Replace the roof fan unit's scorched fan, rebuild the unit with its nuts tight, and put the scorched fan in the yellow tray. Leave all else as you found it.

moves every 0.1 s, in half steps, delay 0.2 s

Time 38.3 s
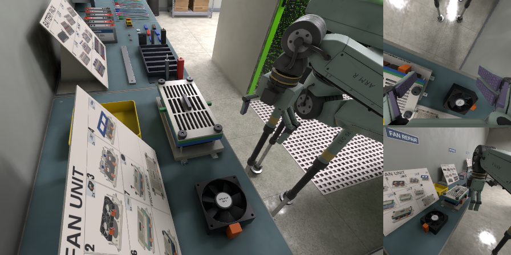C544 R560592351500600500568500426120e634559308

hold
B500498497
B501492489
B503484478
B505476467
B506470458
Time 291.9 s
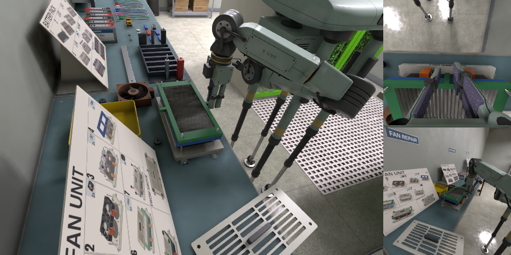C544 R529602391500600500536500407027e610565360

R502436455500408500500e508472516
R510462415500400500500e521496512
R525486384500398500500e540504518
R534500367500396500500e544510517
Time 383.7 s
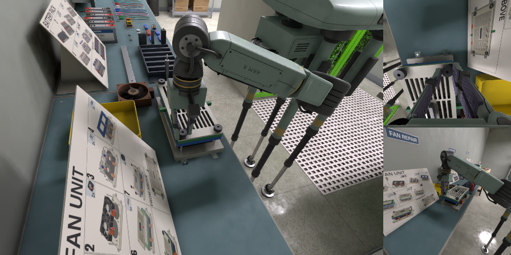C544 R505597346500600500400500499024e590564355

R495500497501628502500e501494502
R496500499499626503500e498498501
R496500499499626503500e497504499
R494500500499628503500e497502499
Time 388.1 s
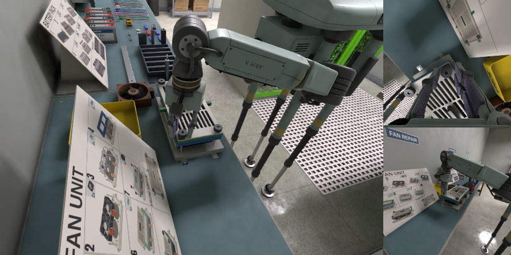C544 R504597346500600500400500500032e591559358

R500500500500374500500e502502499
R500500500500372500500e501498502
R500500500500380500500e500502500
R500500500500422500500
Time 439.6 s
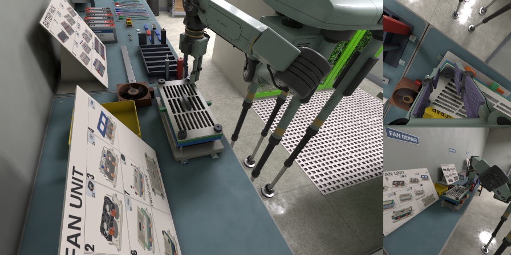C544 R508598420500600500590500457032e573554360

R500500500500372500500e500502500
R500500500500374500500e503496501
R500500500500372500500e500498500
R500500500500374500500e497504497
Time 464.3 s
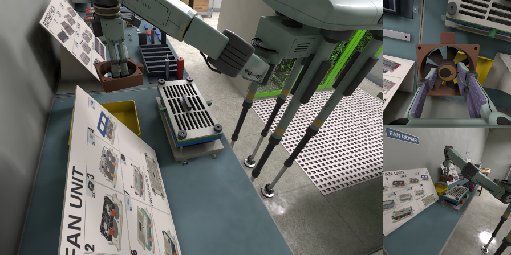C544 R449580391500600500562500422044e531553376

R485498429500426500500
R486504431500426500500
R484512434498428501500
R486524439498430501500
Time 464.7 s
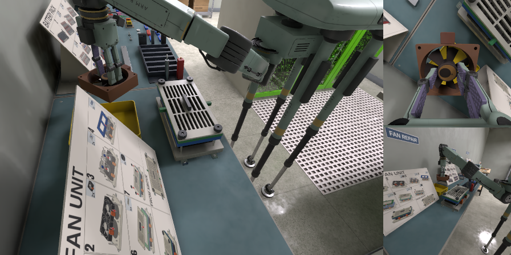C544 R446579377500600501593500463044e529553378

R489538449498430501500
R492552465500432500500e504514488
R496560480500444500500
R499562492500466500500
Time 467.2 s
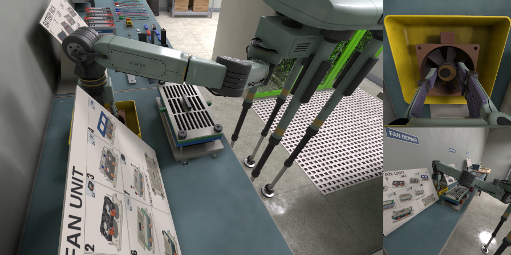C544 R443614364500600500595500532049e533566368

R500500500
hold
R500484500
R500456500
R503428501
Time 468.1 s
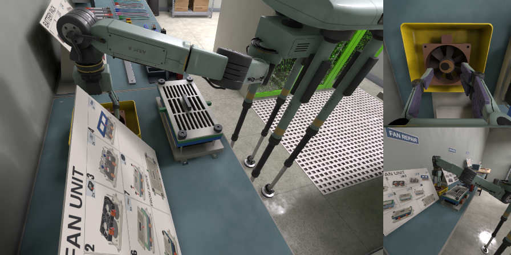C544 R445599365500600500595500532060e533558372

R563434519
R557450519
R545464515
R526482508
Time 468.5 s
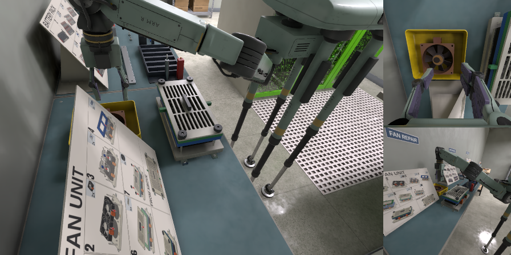C544 R455584368500600500595501532060e543550370

R511494503
R503500501
hold
hold
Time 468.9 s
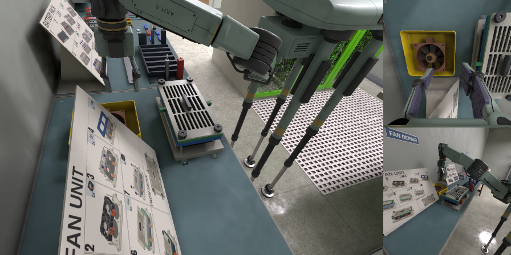C544 R460580370500600500595500532060e545549370

hold
hold
hold
hold
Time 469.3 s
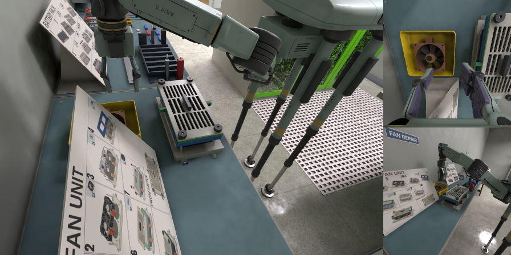C544 R460580370500600500595500532060e545549370

hold
hold
hold
hold
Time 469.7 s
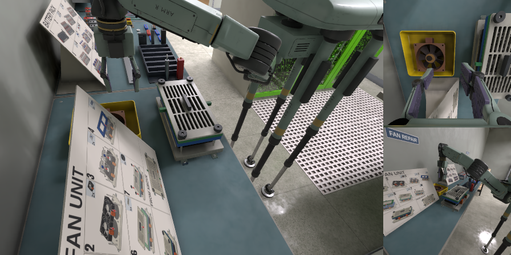C544 R460580370500600500595500532060e545549370

done
